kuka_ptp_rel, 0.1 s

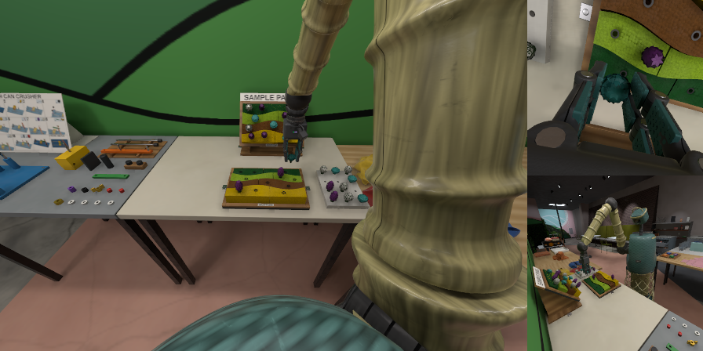R joints 157 3 -22 117 8 -42 1, 603 -424 125, -1 -1 -100, 49 87 -1, 32. Torso joints 528. Base. Head -28 41. Camera 125 -39 535, 67 -35 -65, -47 -88 0

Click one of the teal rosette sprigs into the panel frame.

PTP_REL {A1 -0.94, A2 0.10, A3 0.49, A4 0.00, A5 0.24, A6 0.94, A7 0.22}
GRIP(22.2)
